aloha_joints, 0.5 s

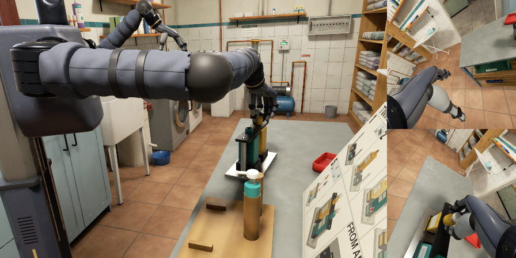R joints 86 28 -88 86 73 -56 23, 622 -31 155, -1 -1 -100, 77 64 -1, 25, tips 14 27 124, 21 67 125, 3 67 125, -13 63 122, -28 65 109. L joints 2 84 36 115 86 -93 21, 417 446 346, 0 0 -100, -100 0 0, 96, tips 15 12 123, 21 -106 124, 4 -106 125, -13 -107 122, -28 -104 102. Torso joints 733. Base. Camera 250 -839 425, 18 93 -32, 98 -21 -5
[0.035, 1.460, 0.636, 2.006, 1.499, -1.629, 0.368, 1.00, 0.015, 0.012, 0.123, 0.021, -0.106, 0.124, 0.004, -0.106, 0.125, -0.013, -0.107, 0.122, -0.028, -0.104, 0.102, 1.500, 0.480, -1.536, 1.494, 1.275, -0.970, 0.394, 0.26, 0.014, 0.027, 0.124, 0.021, 0.067, 0.125, 0.003, 0.067, 0.125, -0.013, 0.063, 0.122, -0.028, 0.065, 0.109, 0.733, 0.000, 0.000, 0.000]

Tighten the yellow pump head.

[0.030, 1.446, 0.635, 2.012, 1.486, -1.628, 0.365, 1.00, 0.015, 0.012, 0.123, 0.021, -0.106, 0.124, 0.004, -0.106, 0.125, -0.013, -0.107, 0.122, -0.028, -0.104, 0.102, 1.515, 0.278, -1.580, 1.477, 0.884, -1.503, 1.518, 0.11, 0.017, 0.040, 0.121, 0.020, 0.060, 0.123, 0.004, 0.065, 0.124, -0.013, 0.063, 0.122, -0.028, 0.065, 0.109, 0.738, 0.000, 0.000, 0.000]
